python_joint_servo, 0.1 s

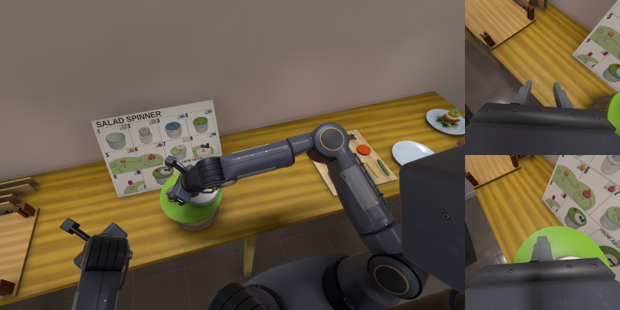R joints -22 71 56 77 92 -47 38, 449 315 162, 35 59 -73, 87 -50 0, 0. L joints 121 56 124 124 84 -74 55, 324 515 187, 50 42 -76, 64 -77 0, 45. Torso joints 524. Base. Camera -1 212 840, 62 -15 -77, -26 -97 -2
right.servo_j([-0.382, 1.245, 0.981, 1.349, 1.605, -0.814, 0.668])
right.gripper.move(0.000)
left.servo_j([2.114, 0.982, 2.156, 2.168, 1.467, -1.300, 0.961])
left.gripper.move(0.045)
torso.move(0.524)
base.move(0.000, 0.000, 0.000)

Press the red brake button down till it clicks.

right.servo_j([-0.390, 1.286, 0.958, 1.324, 1.625, -0.834, 0.642])
left.servo_j([2.111, 0.978, 2.160, 2.160, 1.474, -1.303, 0.956])
torso.move(0.521)
